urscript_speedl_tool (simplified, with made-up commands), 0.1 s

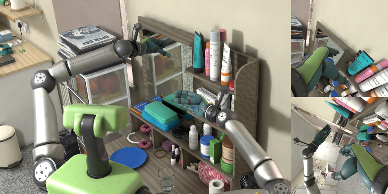R 50 795 1427, -96 -18 22, 18 23 96, 76, tips 15 1 124, 21 92 125, 4 92 125, -12 93 122, -28 94 107. L 25 707 1685, 89 45 12, 11 4 -99, 96, tips 15 12 123, 21 -106 124, 4 -106 125, -13 -107 122, -28 -104 102. Camera 1413, -4 48 88, 100 9 0

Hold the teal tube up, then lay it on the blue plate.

right: speedl(in_tool([-0.068, 0.066, -0.003, 0.07, 0.58, 0.18]), a=5)
right: rq_move(52)
right: set_thumb([0.000, 0.000, 0.000])
right: set_index([0.000, 0.000, 0.000])
right: set_middle([0.000, 0.000, 0.000])
right: set_ring([0.000, 0.000, 0.000])
right: set_little([0.000, 0.000, 0.000])
left: speedl(in_tool([-0.002, -0.021, 0.111, 0.15, 0.42, -0.16]), a=5)
left: rq_move(0)
left: set_thumb([0.000, 0.000, 0.000])
left: set_index([0.000, 0.000, 0.000])
left: set_middle([0.000, 0.000, 0.000])
left: set_ring([0.000, 0.000, 0.000])
left: set_little([0.000, 0.000, 0.000])
